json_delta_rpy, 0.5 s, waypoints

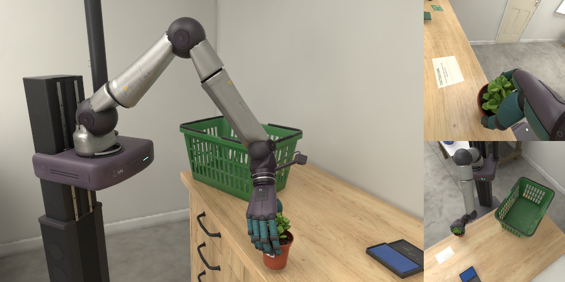R 609 -7 83, 33 0 -95, 0 -100 0, 65, tips 15 7 124, 21 86 125, 4 87 125, -12 82 122, -28 83 109. Camera 713 -664 527, -38 88 -28, 92 40 0

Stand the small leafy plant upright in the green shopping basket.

{"arm": {"position": {"x": -17.6, "y": 31.3, "z": 123.3}, "rotation": {"roll": -0.1, "pitch": 0.2, "yaw": -0.1}, "grip": 0.52, "thumb": {"thumb_x": 0.8, "thumb_y": 17.8, "thumb_z": -0.9}, "index": {"index_x": -0.3, "index_y": -10.4, "index_z": -0.1}, "middle": {"middle_x": 0.1, "middle_y": -7.4, "middle_z": -1.0}, "ring": {"ring_x": 0.2, "ring_y": -2.5, "ring_z": -0.1}, "little": {"little_x": 0.0, "little_y": -0.1, "little_z": 0.0}}}
